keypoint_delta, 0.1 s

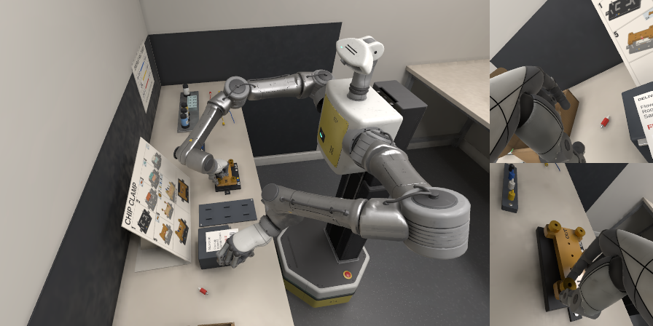R -133 839 811, 0 100 0, 47 0 88, 5, tips 17 38 133, 17 69 134, 7 48 68, -12 47 60. L -51 749 395, -30 94 -16, 83 33 45, 34, tips 14 -16 125, 16 -86 127, 7 -47 80, -11 -43 71. Base. Camera 891, -2 67 74, 100 2 0

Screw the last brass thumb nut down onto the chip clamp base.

R501499502498500507501500494t507549468i513446463m500500500r500499500 L501500500503501503495497499t500501500i500500500m500500500r500500500 B500500500
